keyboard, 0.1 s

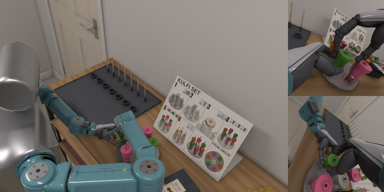R -98 960 804, 1 100 0, -22 1 97, 55, tips 15 12 124, 21 82 126, 4 82 125. L -98 1016 811, 68 34 -65, -69 0 -72, 16, tips 16 -25 124, 17 -68 126, 6 -45 63. Base. Camera 1083, 0 67 74, 100 -1 0

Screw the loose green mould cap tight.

R> q8 L> x15
